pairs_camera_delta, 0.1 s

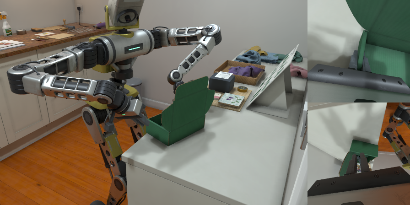R -35 73 959, 55 50 67, -80 9 59, 11. L 183 73 1183, 42 90 -10, -75 28 -60, 9. Base. Camera 597, 1 -90 -43

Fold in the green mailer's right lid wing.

R: position x=+20 y=+14 z=-24 rotation rx=+13.3 ry=+4.8 rz=+3.0 | L: position x=+1 y=+8 z=+5 rotation rx=-0.3 ry=-0.1 rz=-0.4 grip=-9 | base forward=+0 left=+0 turn_left=+0.0
